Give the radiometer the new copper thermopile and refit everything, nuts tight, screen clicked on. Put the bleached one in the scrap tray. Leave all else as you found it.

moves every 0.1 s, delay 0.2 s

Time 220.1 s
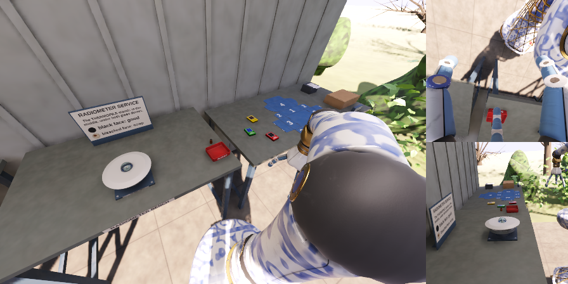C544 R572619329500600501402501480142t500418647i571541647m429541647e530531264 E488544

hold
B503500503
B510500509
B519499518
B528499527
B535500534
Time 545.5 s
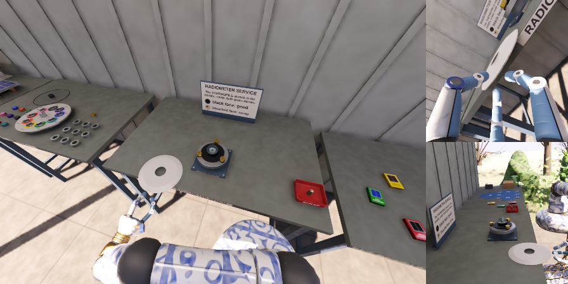C548 R425667319530499596501600500033t500475647i521512647m479512647e460607257 E517548

R507493522t500506500i496497500m505497500
R505494516t500506500i495497500m505497500
R503495510t500505500i495497500m505497500
R501497504t500506500i495497500m505497500
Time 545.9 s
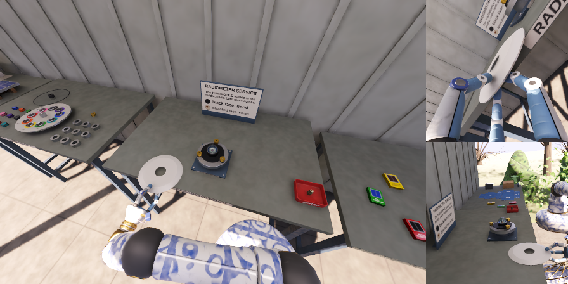C548 R428666329529499596500600500020t500482647i516509647m485509647e461605262 E517548

Rt500506500i495497500m505497500
R500499500t500506500i495497500m505497500
R500498500t500500499i495497499m505497499
Ri494497499m501499499
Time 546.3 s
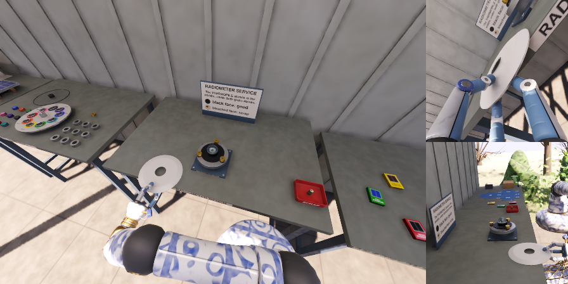C548 R428665331529500596500600500009t500488647i511506647m490506647e462603264 E517548

Ri494496499
Rt500513494i488492492m513492492
Rt500527484i472483474m530482475
R500499500t500537472i462477454m540477455
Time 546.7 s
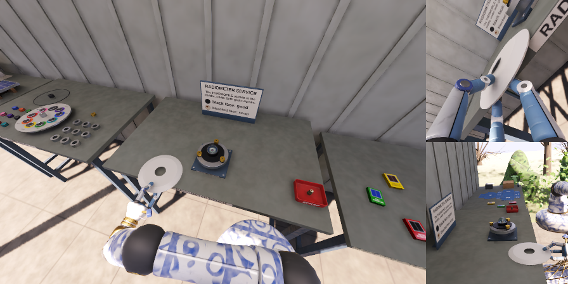C548 R428665331529500596500600500004t500487647i507504647m492505647e462603264 E517548

Rt500536470i461477452m540476452
Rt500535471i463476454m537476455
R501498500m537476455
R501496500i463476454
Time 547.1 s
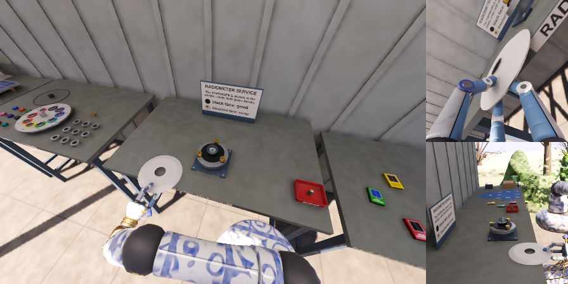C548 R428664331529500596500600500000t500492645i504505645m497504645e462603264 E517548

R500493500
R500488500
R500482500
R500475499
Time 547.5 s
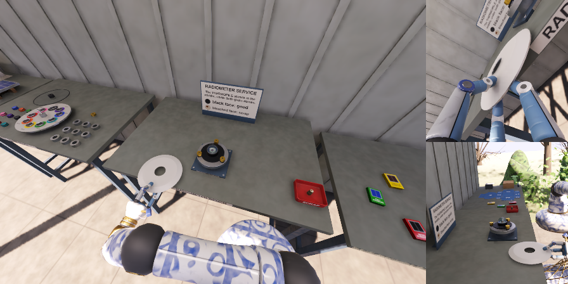C548 R428662331529500596500600500000t500492645i504505645m497505644e462601264 E517548

R502467501
R508458505
R516454509e516457507
R525456513
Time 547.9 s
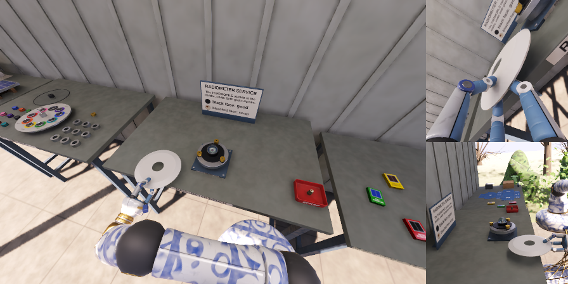C548 R428653331529500596500600500000t500492645i504505645m497505644e464592263 E517548

R534462516
R542473516
R548485515
R551493513
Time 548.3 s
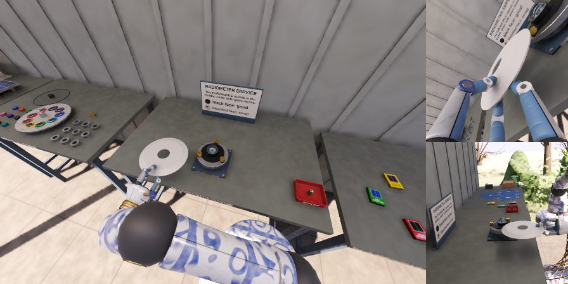C548 R441633337529500596500600500000t500492645i504505645m497505644e472573266 E517548

R552498512
R553501512
R554501512
R552500512
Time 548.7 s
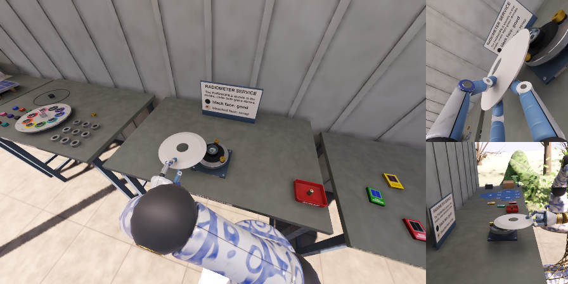C548 R463630342528500596500600500000t500492645i504504645m497505644e482561269 E517548

R550500511
R542501509
R532500507
R522500505
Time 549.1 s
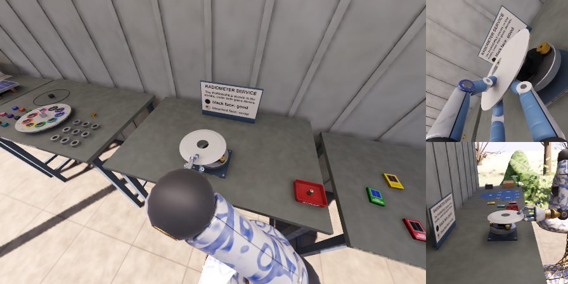C548 R485631347529500596500600500000t500492645i504504645m497505644e488555272 E517548

R514499503
R507499501500501500500
hold
hold
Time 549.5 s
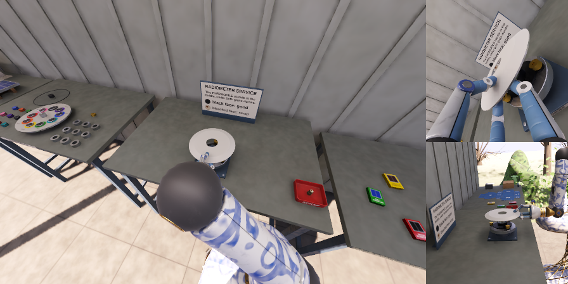C548 R493631349529500596500600500000t500492645i504504645m497505644e491553274 E517548

hold
R501505501
R502510502
R501513502
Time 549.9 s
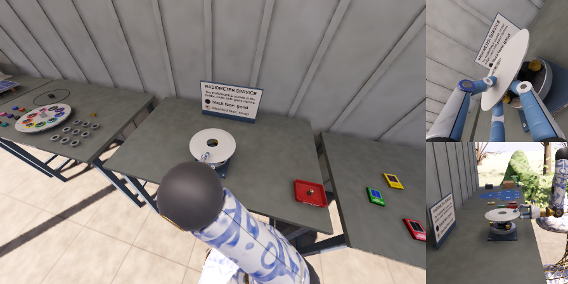C548 R493631349530500595500600500000t500492645i504504645m497505644e492553274 E517548

R500514501
R500515500
R500515500
R501513500
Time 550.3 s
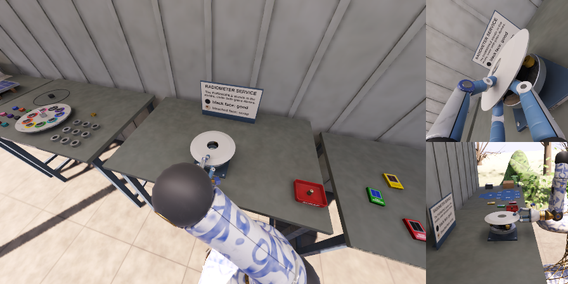C548 R494637350530500595500600500000t500492645i504504645m497505644e488557276 E517548

R501511500
R500508500
R500506500
R500504500
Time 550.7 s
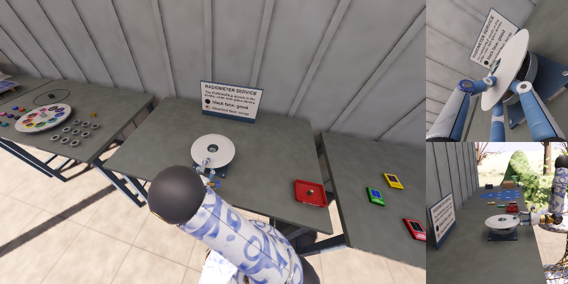C548 R494643350530500595500600500000t500492645i504504645m497505644e484562279 E517548

R500503500
hold
hold
hold
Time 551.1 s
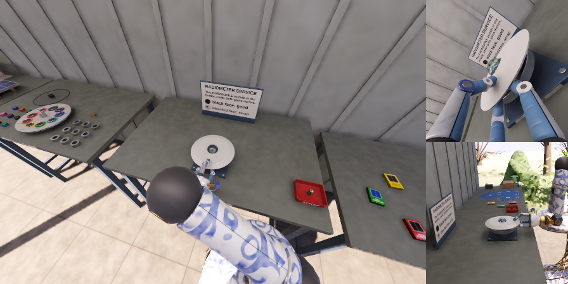C548 R494645350530500595500600500000t500492645i504504645m497504644e483564279 E517548

Rt500520488i477486481m522485481
Rt500499500i500499500m500499500
Ri501500500m499500500
Rt500499500i502500500m499501500
Rt500499499i502500499m499501499
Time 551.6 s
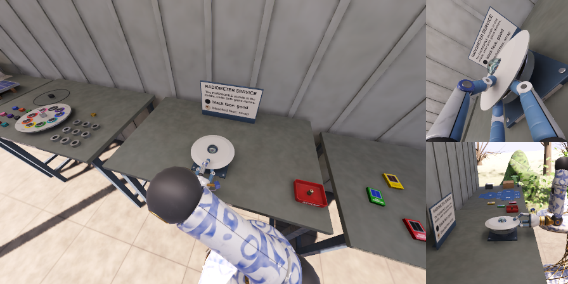C548 R494645350530500595500600500000t500490646i504505646m496505645e483565279 E517548

Rt500498499i502500499m499501499
Rt500491500i508504500m491504500
R500500499t500484500i513506500m486506501
R498503492t500481501i519509501m481508502
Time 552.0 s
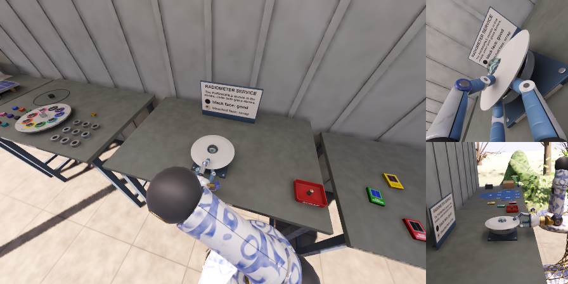C548 R494645350530500595500600500005t500488645i508507646m494507645e483565279 E517548

R495506483t500481501i520510501m481509502
R491506470t500482501i519510501m481510501
R489502462499500501500t500482500i517510500m482510500
R492488471491500504500t500488500i512507500
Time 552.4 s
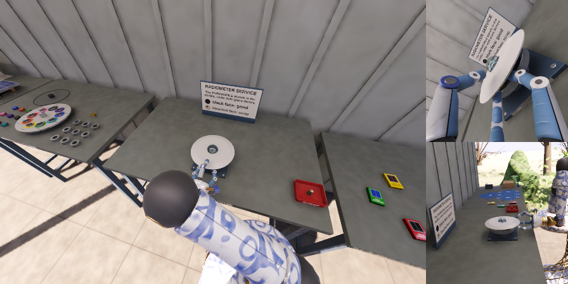C548 R492646344530500595500600500047t500466647i527516647m474515647e481566278 E517548

R498474487482501508500
R505468499475502511500m496502500
R509471505471502512500
R513476508470502513500
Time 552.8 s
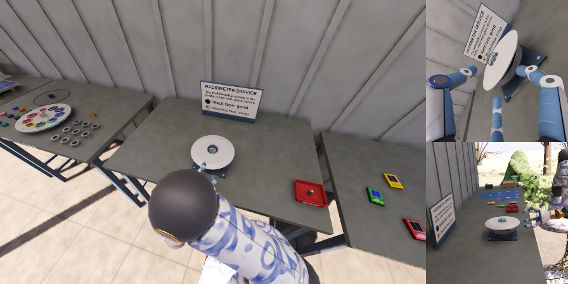C548 R490640334529519594492598482079t500452647i541524647m460523647e489554271 E517548

R515480510469502512500
R515482512469502512500
R514482514469502512500
R513483518469502512500
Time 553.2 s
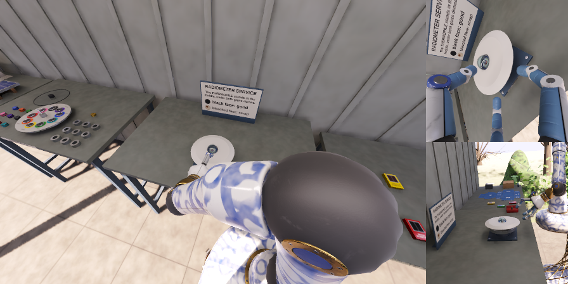C548 R495631338525563574475578443080t500452647i541524647m458524647e523533263 E517548

R511484523469503511500
R508486533469504511500
R503490542471504511500
R497494552474505511500
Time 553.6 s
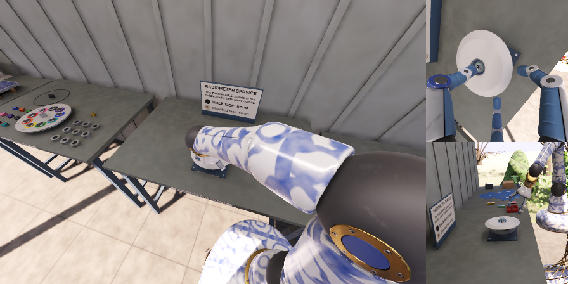C548 R500625344515589543462545419080t500452647i541524647m458524647e535531261 E517548

R494500555479506509500e478534570
R495517539487505505500
R497531518495504502500
R499529504499503501500
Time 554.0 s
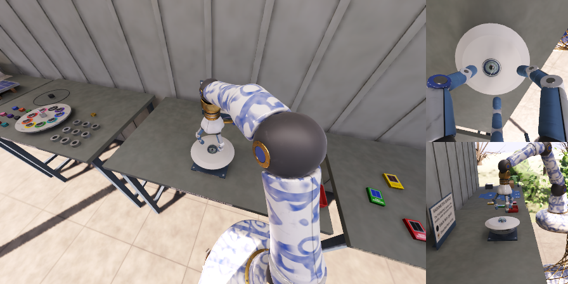C548 R500624366501600503450503413080t500452647i541524647m458524647e527541287 E517548

R499521500
R499515499
R500510499
R500507500
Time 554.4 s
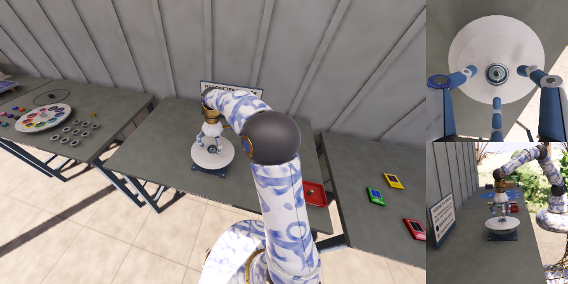C548 R499635369500600500447500415080t500452647i541524647m458524647e525547296 E517548

R500504500
R500502499
hold
R500500500
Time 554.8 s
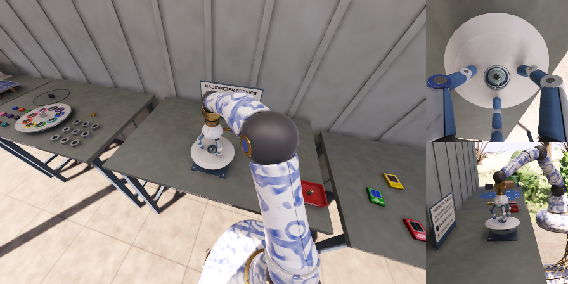C548 R499637369500600500447500415080t500452647i541524647m458524647e524547297 E517548

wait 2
R500504500
R500508500
R500508500
R501506500
